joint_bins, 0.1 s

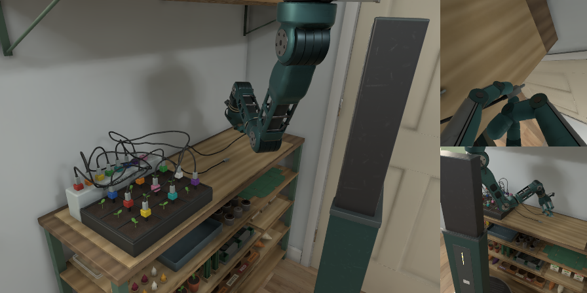R joints 47 20 99 4 -86 104, 363 -420 993, -21 -61 -77, -90 -18 39, 15, tips 0 -10 154, -19 -11 99, -14 8 151. Torso joints 774. Base. Camera -101 779 1476, 41 -82 -41, -89 -46 3

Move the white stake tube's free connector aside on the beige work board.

132 120 126 130 138 124 21 128 128 128 128 128 128 128 128 128 128 128 128 128
